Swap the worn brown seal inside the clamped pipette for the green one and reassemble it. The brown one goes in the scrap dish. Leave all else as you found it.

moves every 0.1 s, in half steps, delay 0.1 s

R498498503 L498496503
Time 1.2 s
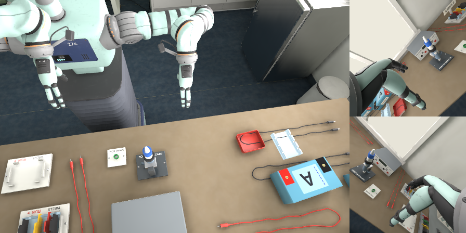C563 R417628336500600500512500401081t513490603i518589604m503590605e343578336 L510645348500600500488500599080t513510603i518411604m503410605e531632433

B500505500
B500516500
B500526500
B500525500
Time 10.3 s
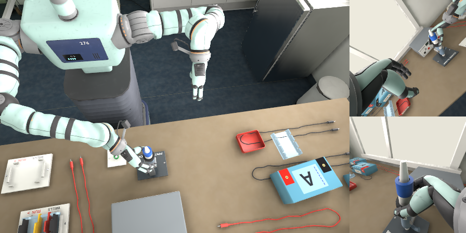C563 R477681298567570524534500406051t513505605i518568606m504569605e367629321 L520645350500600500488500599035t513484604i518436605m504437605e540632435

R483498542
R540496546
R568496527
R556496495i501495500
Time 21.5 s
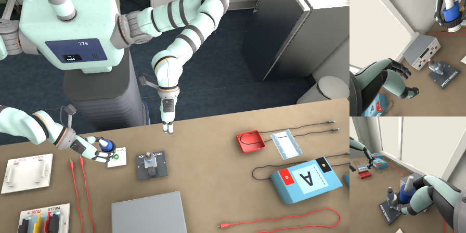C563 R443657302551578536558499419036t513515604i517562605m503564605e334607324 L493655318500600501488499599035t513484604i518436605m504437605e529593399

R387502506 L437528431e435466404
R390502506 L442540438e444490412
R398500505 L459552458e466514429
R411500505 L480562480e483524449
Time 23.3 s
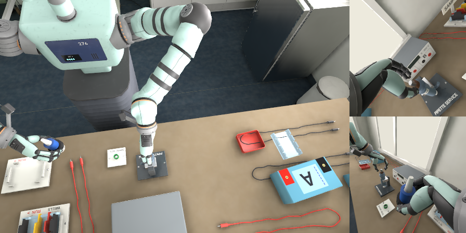C563 R405658303550578536559500419036t513515605i518563605m503564606e304611338 L479674301500600500489500599035t513484604i518436605m504437605e516593376

Rt500510498i500494499 L502520504t500496500i500505500m500505500
L500512503t500496500i500505500m500505500
Rt500509499i500495499m500496499 L500504503i500505500m500505500
Lt500497500i500506500m500505500
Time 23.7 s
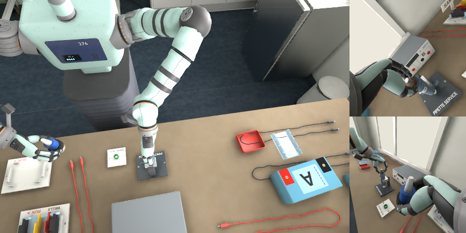C563 R405658303550578536559500419037t513514604i518563605m503564606e304611338 L480679301500600500489500599024t513480604i518443605m504443605e516595375

Lt500497500i500506500m500505500
L499498502t500496500i500506500m500503500
Rt500509499i499496500 Lt500499500i500502500m500501500
L500496503t500495499i500503498m500502499
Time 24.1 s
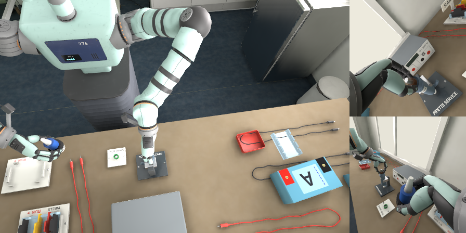C563 R405658303550578536559500419037t512514605i518562605m503564606e304611338 L479679301500600500489500599018t513478605i518448606m504446606e516595375

L499478504t501491497i500506497m500503498
L500456503
L508436503t501496499i500504499m500500499
L522428507500498500500m500499500e519488537
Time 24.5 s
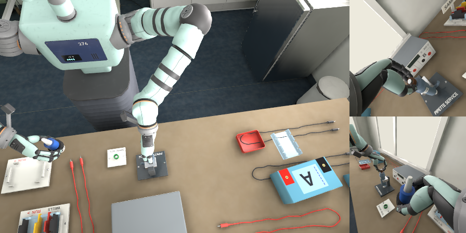C563 R405658303550578536559500419037t512514605i518563606m503564606e304611338 L480673301500600500489500599015t513476604i518448605m503448604e517591378

L555452517500490500500t501496499i499504499
L587486524500484500500t501494499i499505498m500501500
L602504525500482500500i499506498
L605510525500482500500t501492498
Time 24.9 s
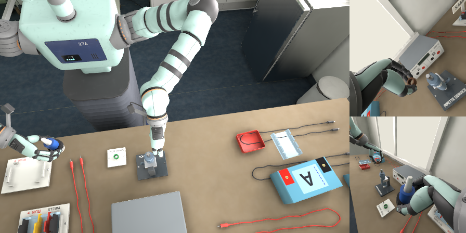C563 R405658303550578536559500419037t512514605i518563606m503564606e304611338 L494665305500600500481500598016t513477604i518448605m503448604e526594390

L602512525500482500500t501491498i500507498m500502500
L599512526501482498500
L602510525501482498500t502490498i499508498
L602510525500482500500i499508498m500503499
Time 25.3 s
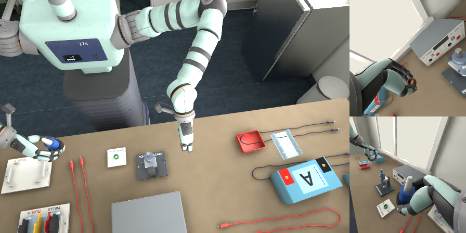C563 R405658303550578536559500419037t512514605i518563606m503564606e304611338 L517668310499600500468500595015t512476604i518448605m503448605e533600401

L600510527498482499500
L600510527500482497500
L602510525501480498500
L600510524501480498500
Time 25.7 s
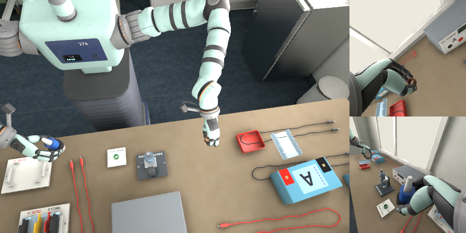C563 R405658303550579536559500419037t512514605i518563606m503564606e304611338 L540672316499600500455500589015t513476604i518448605m503449605e537606408

L599510526500482497500
L599510526500482497500
L600510527500482500500
L602510525500482500500
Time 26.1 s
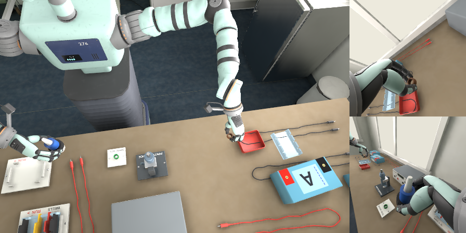C563 R405658303550579536559500419037t512514605i518563606m503564606e304611338 L562675321499600500443499582015t513476604i518448605m503449605e538608410

L599512523500482497500
L596518523500482497500
L586538523498482499500e483492434
L571554519500484497500e484510425
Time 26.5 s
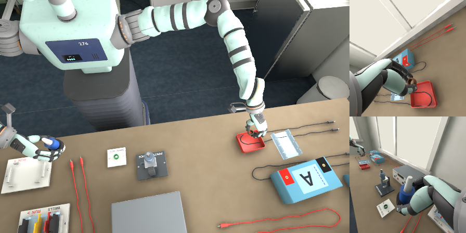C563 R405658303550579536559500419037t512514605i518563606m503564606e304611338 L584680326499600500432499574015t513476604i518448605m503449605e536606401

L541536509e491518450
hold
Lt501492498i500507498
Lt501494498i500506498m500501499
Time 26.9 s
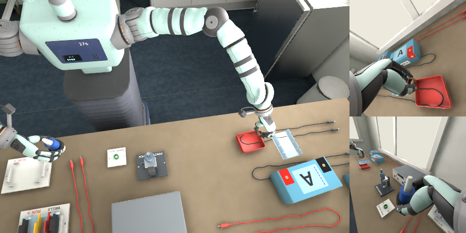C563 R405658303550579536559500419037t512514605i518563606m503564606e304611338 L592687328500600500428500570015t513476604i518448605m503449605e535609396

hold
Rt501508499
R497498500 Li499505499
R497498500 L494496501
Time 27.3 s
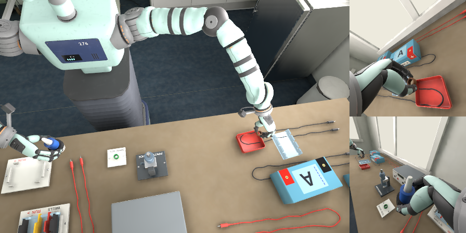C563 R405658303550579536559500419037t513514605i518563606m503564606e304611338 L592687328500600500428500570015t513477604i518448605m503449604e535609396

R497498500
hold
hold
R498496503
L498494503
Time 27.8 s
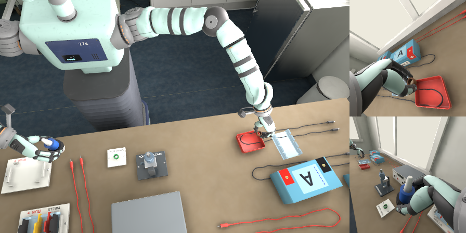C563 R405658303550579536559500419037t513514605i518563606m503564606e304611338 L592687328500600500428500570015t513476604i518448606m503449604e535608396

Re501504498 L498492503e502506504
R498494503e500510497 Le504512511
Re497518498 L496494502e506520515
Re498520496 Le507526520
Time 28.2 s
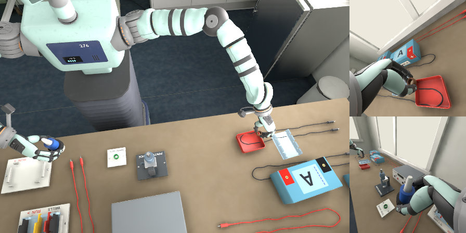C563 R405657303550579536559500419037t513514605i518563606m503564606e303613338 L592686328500600500428500570015t513476604i518448606m503449604e536610398

Re496526495 Le511540529
Re496528495 Le516554538
Re496528495 Lt501492499i500507498m500502500e521574541
Re498528493 Lt501491498e520584536
